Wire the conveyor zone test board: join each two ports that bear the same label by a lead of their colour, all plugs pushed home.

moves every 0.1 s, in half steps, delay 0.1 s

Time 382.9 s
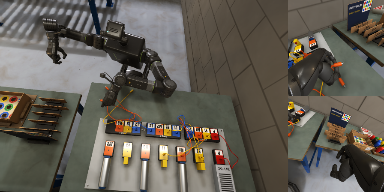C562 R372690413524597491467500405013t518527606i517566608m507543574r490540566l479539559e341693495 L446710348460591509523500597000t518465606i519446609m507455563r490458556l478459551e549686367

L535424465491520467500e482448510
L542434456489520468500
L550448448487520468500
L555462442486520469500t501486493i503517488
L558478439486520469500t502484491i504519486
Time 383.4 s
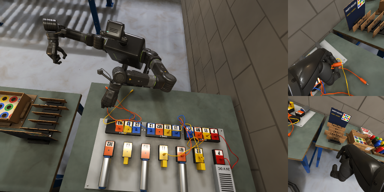C562 R372690413524597491467500405013t518527606i517566608m507543574r490540566l479539559e341693495 L457694337489599505539500592000t518465606i519446609m507455563r489457556l478458551e546674369

L561488436484520470500t503481489i505521484
L560496434482520470500t503479487i505523482
L561498436482520470500t503477486i506524480e513494506
L561498436480520473500t503477486e517496507
L561496436479520473500t503478486i505520482
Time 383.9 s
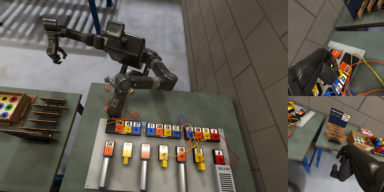C562 R372690413524597491467500405013t518527606i517566608m507543574r490540566l479539559e341693495 L473692320515598490555499583000t518462604i520452607m507455563r489457556l478458551e548673370

L561500436479520473500
L546498453483514480500t503478485i505521481
L525498479
L506496498497502497500t504478484
hold
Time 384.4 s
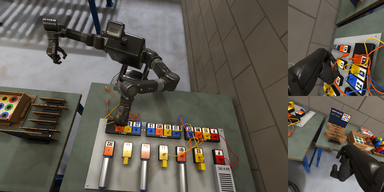C562 R372690413524597491467500405013t518527606i517566608m507543574r490540566l479539559e341693495 L484692307529593475565500576000t518461605i520452608m507455563r489457556l478458551e551674371

hold
hold
L503498501
hold
hold
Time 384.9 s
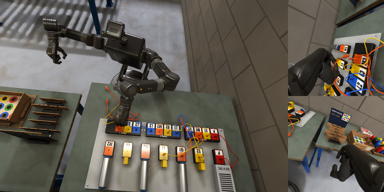C562 R372690413524597491467500405013t518527606i517566608m507543574r490540566l479539559e341693495 L484692307529592475565500576000t518461605i520452608m507455563r489457556l478458551e551673371

hold
hold
hold
hold
hold
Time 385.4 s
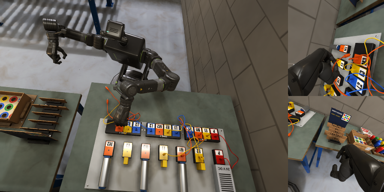C562 R372690413524597491467500405013t518527606i517566608m507543574r490540566l479539559e341693495 L484692307529592475565500576000t518461605i520452608m507455563r489457556l478458551e551674371

hold
hold
hold
hold
hold
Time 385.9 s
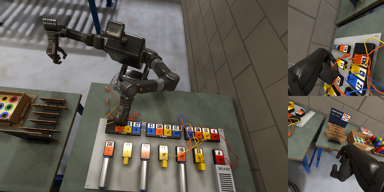C562 R372690413524597491467500405013t518527606i517566608m507543574r490540566l479539559e341693495 L484692307529592475565500576000t518461605i520452608m507455563r489457556l478458551e551674371

hold
L512486530
L524474560500498500500
L532476578500496500500
L533488580500496500500
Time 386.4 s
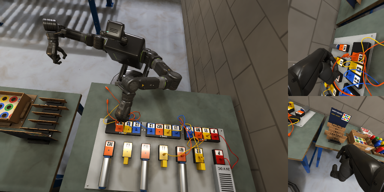C562 R372690413524597491467500405013t518527606i517566608m507543574r490540566l479539559e341693495 L486689315529592475564500577000t518461605i520452608m507455563r489457556l478458551e554673373

L530502578502496499500e543498522
L532510578502496499500e545502523
L531514576502496499500e544502524
L531518576500496500500e540510520
L530530570500496500500e538514519
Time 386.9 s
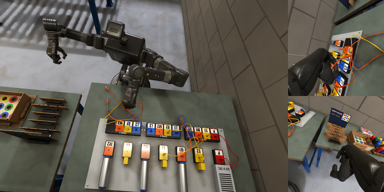C562 R372690413524597491467500405013t518527606i517566608m507543574r490540566l479539559e341693495 L494690335530592476562500579000t518461605i520452608m507455563r489457556l478458551e566673378

L526544561503496501500
L523556551503496501500
L520564542502496499500
L517560532
L512548523
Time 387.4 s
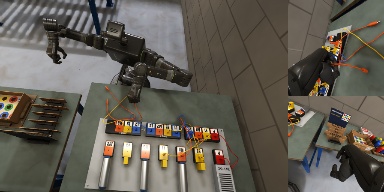C562 R372690413524597491467500405013t518527606i517566608m507543574r490540566l479539559e341693495 L500704349531592477559500581000t518461605i520452608m507455563r489457556l478458551e575678383

L508534518500498500500
L506524513
L504512507
hold
hold
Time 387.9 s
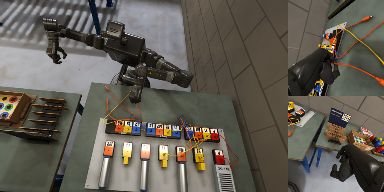C562 R372690413524597491467500405013t518527606i517566608m507543574r490540566l479539559e341693495 L502711352531592477558500581000t518461605i520452608m507455563r489457556l478458551e578682384

hold
hold
hold
hold
hold
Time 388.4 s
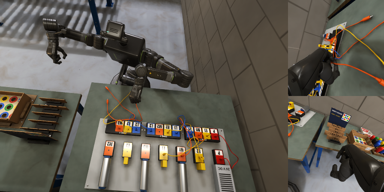C562 R372690413524597491467500405013t518527606i517566608m507543574r490540566l479539559e341693495 L502711352531592477558500581000t518461605i520452608m507455563r489457556l478458551e578682384

hold
hold
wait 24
L525506500504510505500
L550512498507522508500
L565518500510528511500
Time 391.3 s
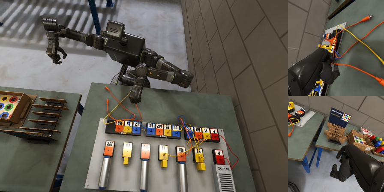C562 R372690413524597491467500405013t518527606i517566608m507543574r490540566l479539559e341693495 L503712352530593478560500580000t518461605i520452608m507455563r489457556l478458551e580684385

L565518500510528511500
L561522499509528510500
L556526498509528510500
L551532500511528509500
L547536501511528507500
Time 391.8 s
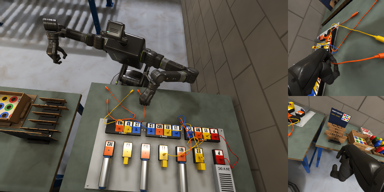C562 R372690413524597491467500405013t518527606i517566608m507543574r490540566l479539559e341693495 L518718351516597480578500563000t518461605i520452608m507455563r489457556l478458551e597696404

L537532503508524506500
L526524502508516504500
L513512502505508503500
L504504501
hold
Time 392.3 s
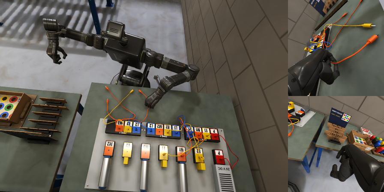C562 R372690413524597491467500405013t518527606i517566608m507543574r490540566l479539559e341693495 L526725351508599486588500548000t518461605i520452608m507455563r489457556l478458551e602701413

hold
hold
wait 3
L499498503
hold
hold
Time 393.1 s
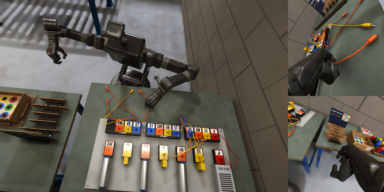C562 R372690413524597491467500405013t518527606i517566608m507543574r490540566l479539559e341693495 L526725351508599486588500548000t518461605i520452608m507455563r489457556l478458551e602701413

hold
hold
hold
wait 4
Lt502485491i503512488m500500502r500501502l500501501
Lt499503500i499491498m500502504r500502506l501501503
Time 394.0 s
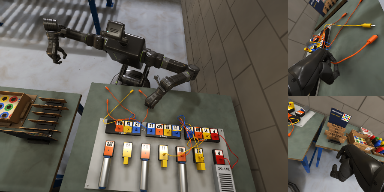C562 R372690413524597491467500405013t518527606i517566608m507543574r490540566l479539559e341693495 L526725351508599486588500548000t518461605i520452608m507455563r489457556l478458551e602701413

Lt498518502i497476500m499501507l501503506
Lt497522504i496471501r500502507l501502506
Lt499519502i497474500m500500504
Li498483498m500500508l500500503
Lt501504499i500496499m500500505r500500502
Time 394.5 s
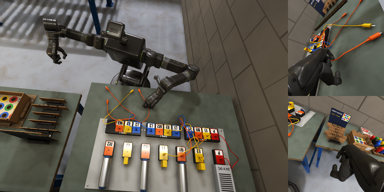C562 R372690413524597491467500405013t518527606i517566608m507543574r490540566l479539559e341693495 L526725351508599486588500548028t515482608i516420607m506456571r490460565l478461558e602701413

Lt499502499i500504501
L490494501t500501499m500500499
L479488501i500504501
L475474506
L478462511
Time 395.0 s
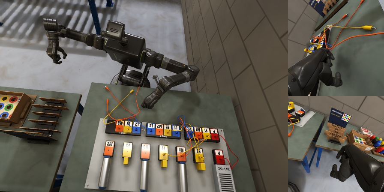C562 R372690413524597491467500405013t518527606i517566608m507543574r490540566l479539559e341693495 L523724351508599486588500548030t516484607i516422608m506456574r490460566l478461559e601700411

L483456518
L485454520
L489462516
L492472513
L494484508
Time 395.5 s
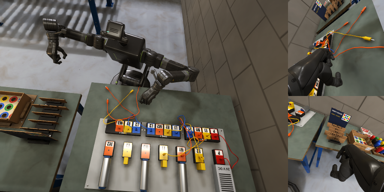C562 R372690413524597491467500405013t518527606i517566608m507543574r490540566l479539559e341693495 L519714355508599485588500548029t516484607i516422608m506456574r490460566l478461559e599697406

hold
hold
L503498501
Le501496502
hold
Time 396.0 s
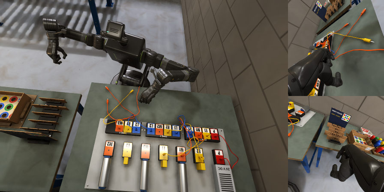C562 R372690413524597491467500405013t518527606i517566608m507543574r490540566l479539559e341693495 L518713356508599486588500548029t516484607i516422608m506456574r490460566l478461559e599697406

hold
hold
hold
hold
hold
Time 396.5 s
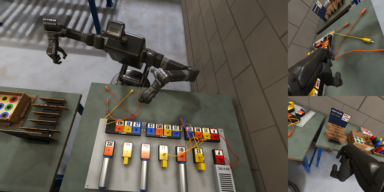C562 R372690413524597491467500405013t518527606i517566608m507543574r490540566l479539559e341693495 L518713356508599486588500548029t516484607i516422608m506456574r490460566l478461559e599696406

hold
hold
hold
hold
hold
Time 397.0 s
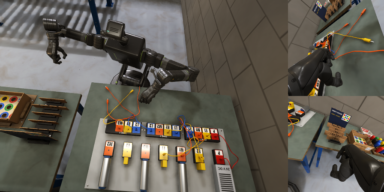C562 R372690413524597491467500405013t518527606i517566608m507543574r490540566l479539559e341693495 L518713356508599486588500548029t516484607i516422608m506456574r490460566l478461559e599696406

hold
hold
hold
hold
hold
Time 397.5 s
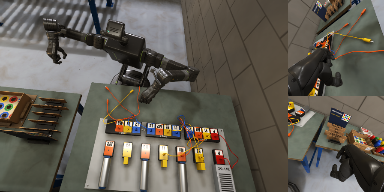C562 R372690413524597491467500405013t518527606i517566608m507543574r490540566l479539559e341693495 L518713356508599486588500548029t516484607i516422608m506456574r490460566l478461559e599696406

hold
hold
hold
hold
hold
